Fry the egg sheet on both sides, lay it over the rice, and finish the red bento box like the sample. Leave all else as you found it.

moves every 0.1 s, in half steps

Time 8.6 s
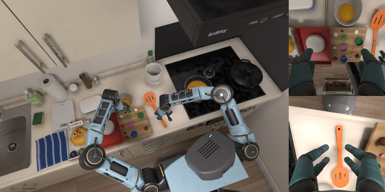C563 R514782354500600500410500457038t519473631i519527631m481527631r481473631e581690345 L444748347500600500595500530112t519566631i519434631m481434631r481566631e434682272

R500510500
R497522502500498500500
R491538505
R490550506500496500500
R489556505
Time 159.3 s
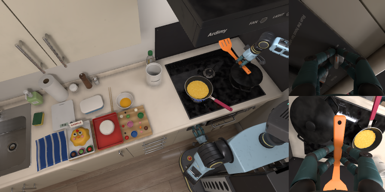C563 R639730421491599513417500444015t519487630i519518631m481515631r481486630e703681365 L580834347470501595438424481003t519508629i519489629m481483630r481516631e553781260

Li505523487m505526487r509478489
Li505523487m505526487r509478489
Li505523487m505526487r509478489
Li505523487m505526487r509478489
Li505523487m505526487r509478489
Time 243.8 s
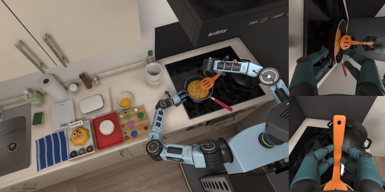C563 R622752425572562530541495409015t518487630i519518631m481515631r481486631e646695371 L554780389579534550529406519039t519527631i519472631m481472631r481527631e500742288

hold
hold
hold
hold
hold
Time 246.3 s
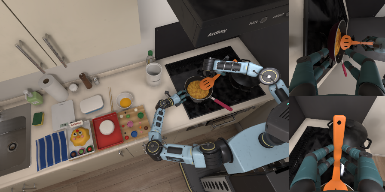C563 R622752425572562530541495409015t518487630i519518631m481515631r481486631e646695371 L554780389579534550529406519039t519527631i519472631m481472631r481527631e500742288

hold
hold
hold
hold
hold
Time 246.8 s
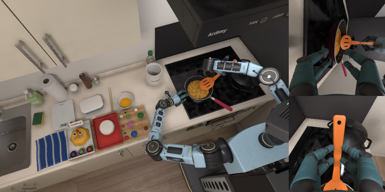C563 R622752425572562530541495409015t518487630i519518631m481515631r481486631e646695371 L554780389579534550529406519039t519527631i519472631m481472631r481527631e500742288

hold
hold
hold
hold
hold
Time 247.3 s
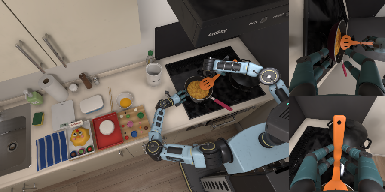C563 R622752425572562530541495409015t518487630i519518631m481515631r481486631e646695371 L554780389579534550529406519039t519527631i519472631m481472631r481527631e500742288

hold
hold
hold
hold
hold
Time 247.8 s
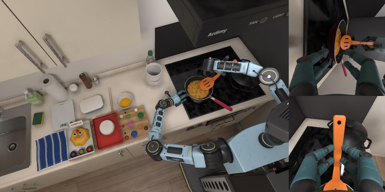C563 R622752425572562530541495409015t518487630i519518631m481515631r481486631e646695371 L554780389579534550529406519039t519527631i519472631m481472631r481527631e500742288

hold
hold
hold
hold
hold
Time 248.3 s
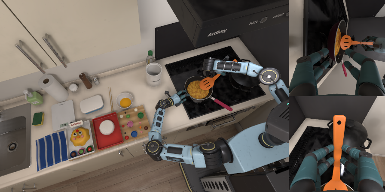C563 R622752425572562530541495409015t518487630i519518631m481515631r481486631e646695371 L554780389579534550529406519039t519527631i519472631m481472631r481527631e500742288

hold
hold
hold
hold
hold
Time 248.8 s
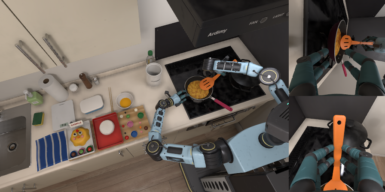C563 R622752425572562530541495409015t518487630i519518631m481515631r481486631e646695371 L554780389579534550529406519039t519527631i519472631m481472631r481527631e500742288

hold
hold
hold
hold
hold
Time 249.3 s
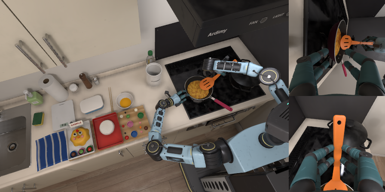C563 R622752425572562530541495409015t518487630i519518631m481515631r481486631e646695371 L554780389579534550529406519039t519527631i519472631m481472631r481527631e500742288

hold
hold
hold
hold
hold
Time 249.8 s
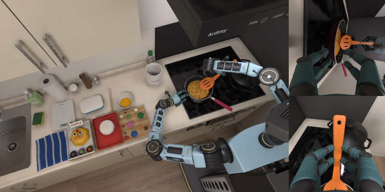C563 R622752425572562530541495409015t518487630i519518631m481515631r481486631e646695371 L554780389579534550529406519039t519527631i519472631m481472631r481527631e500742288

hold
hold
hold
hold
hold
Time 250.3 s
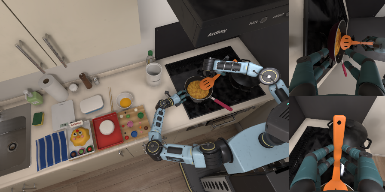C563 R622752425572562530541495409015t518487630i519518631m481515631r481486631e646695371 L554780389579534550529406519039t519527631i519472631m481472631r481527631e500742288

hold
hold
hold
hold
hold
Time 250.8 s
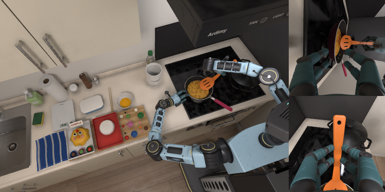C563 R622752425572562530541495409015t518487630i519518631m481515631r481486631e646695371 L554780389579534550529406519039t519527631i519472631m481472631r481527631e500742288

hold
hold
hold
hold
hold
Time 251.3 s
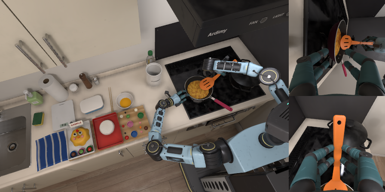C563 R622752425572562530541495409015t518487630i519518631m481515631r481486631e646695371 L554780389579534550529406519039t519527631i519472631m481472631r481527631e500742288

hold
hold
hold
hold
hold
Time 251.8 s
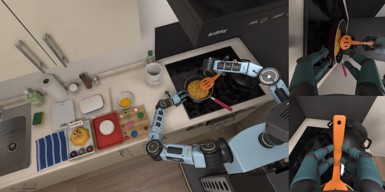C563 R622752425572562530541495409015t518487630i519518631m481515631r481486631e646695371 L554780389579534550529406519039t519527631i519472631m481472631r481527631e500742288

hold
hold
hold
hold
hold
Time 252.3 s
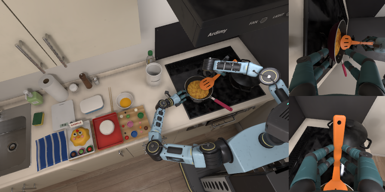C563 R622752425572562530541495409015t518487630i519518631m481515631r481486631e646695371 L554780389579534550529406519039t519527631i519472631m481472631r481527631e500742288

hold
hold
hold
hold
hold
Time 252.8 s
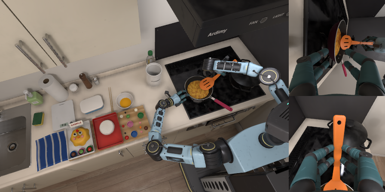C563 R622752425572562530541495409015t518487630i519518631m481515631r481486631e646695371 L554780389579534550529406519039t519527631i519472631m481472631r481527631e500742288

hold
hold
hold
hold
hold
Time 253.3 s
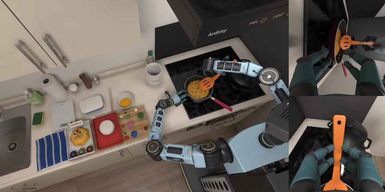C563 R622752425572562530541495409015t518487630i519518631m481515631r481486631e646695371 L554780389579534550529406519039t519527631i519472631m481472631r481527631e500742288

hold
hold
hold
hold
hold
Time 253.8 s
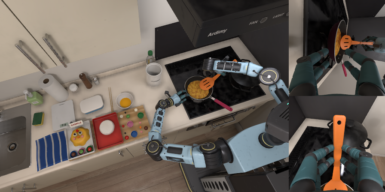C563 R622752425572562530541495409015t518487630i519518631m481515631r481486631e646695371 L554780389579534550529406519039t519527631i519472631m481472631r481527631e500742288

hold
hold
hold
hold
hold
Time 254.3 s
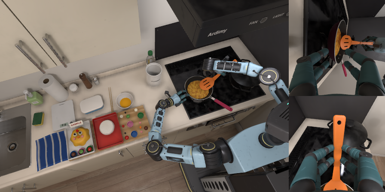C563 R622752425572562530541495409015t518487630i519518631m481515631r481486631e646695371 L554780389579534550529406519039t519527631i519472631m481472631r481527631e500742288

hold
hold
hold
hold
hold
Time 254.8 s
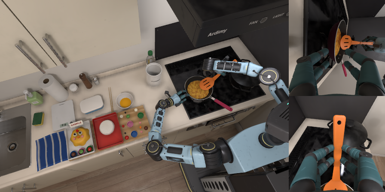C563 R622752425572562530541495409015t518487630i519518631m481515631r481486631e646695371 L554780389579534550529406519039t519527631i519472631m481472631r481527631e500742288

hold
hold
hold
hold
hold
